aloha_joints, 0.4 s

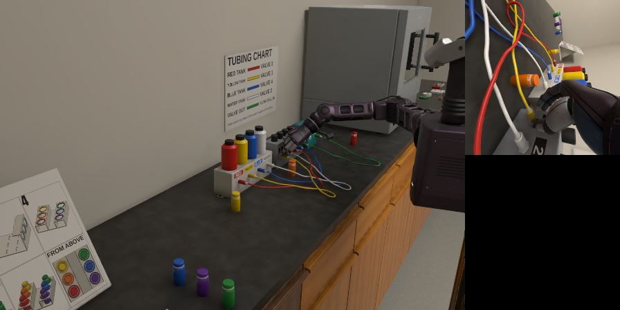R joints 77 76 -83 88 120 -40 -92, 546 -357 72, 59 -12 -80, 25 97 4, 22, tips 13 22 105, 20 57 105, 5 57 105, -8 34 56, -18 33 50. Torso joints 711. Base. Camera 231 1223 653, 30 -89 -35, -95 -33 1
[1.349, 1.335, -1.455, 1.544, 2.089, -0.697, -1.610, 0.28, 0.013, 0.022, 0.105, 0.020, 0.057, 0.105, 0.005, 0.057, 0.105, -0.008, 0.034, 0.056, -0.018, 0.033, 0.050, 0.711, 0.000, 0.000, 0.000]

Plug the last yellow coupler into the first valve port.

[1.324, 1.323, -1.460, 1.533, 2.086, -0.667, -1.621, 0.30, 0.013, 0.021, 0.105, 0.020, 0.058, 0.106, 0.005, 0.058, 0.106, -0.008, 0.034, 0.056, -0.018, 0.033, 0.051, 0.711, 0.000, 0.000, 0.000]
